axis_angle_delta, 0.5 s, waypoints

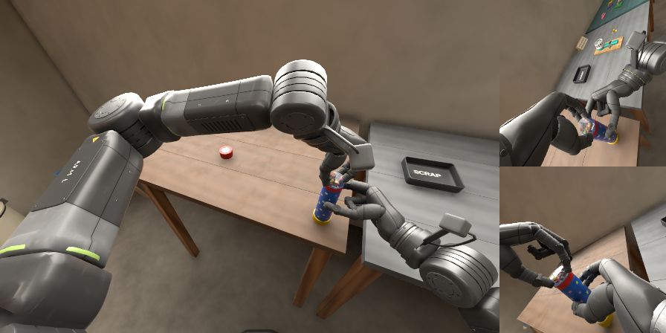R 472 -13 100, 1 98 -21, 100 -1 3, 33, tips 15 22 124, 24 70 125, 6 70 125, -10 43 56, -22 42 51. L 471 -7 165, 3 1 -100, -71 71 -1, 26, tips 15 -25 124, 24 -66 125, 6 -66 124, -10 -42 58, -22 -41 53. Base. Head 23 36. Camera 157 33 484, 63 31 -71, 38 -92 -7

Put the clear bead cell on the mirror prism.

right position: 0.0 0.0 -0.3; rotation: -0.82 0.57 0.08 0.3; gripper: 1.8; thumb: -0.2 1.4 -0.3; index: 0.0 -0.9 -0.2; middle: 0.0 -0.8 -0.2; ring: 0.0 0.0 0.0; little: 0.0 0.0 0.0
left position: -0.1 0.0 -0.2; rotation: 0.11 0.18 0.98 2.6; gripper: 2.8; thumb: 0.0 0.1 0.0; index: 0.0 -0.1 0.0; middle: 0.0 -0.1 0.0; ring: 0.0 0.0 0.0; little: 0.0 0.0 0.0
base: 0.0 0.0 0.0
